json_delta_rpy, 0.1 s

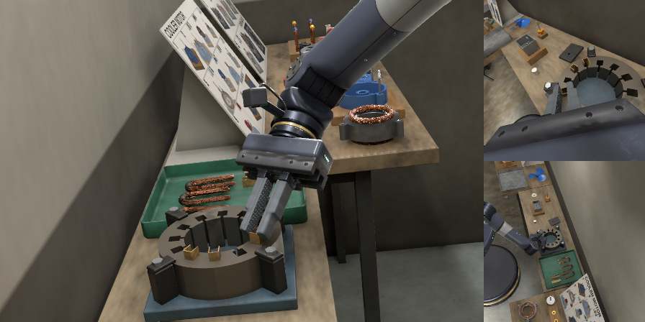R 543 139 81, -1 82 -58, 100 1 1, 13. Camera 134 687 446, 56 -74 -37, -82 -56 -14

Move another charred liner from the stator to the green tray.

{"arm": {"position": {"x": -0.1, "y": -0.1, "z": 5.4}, "grip": 0.00}}
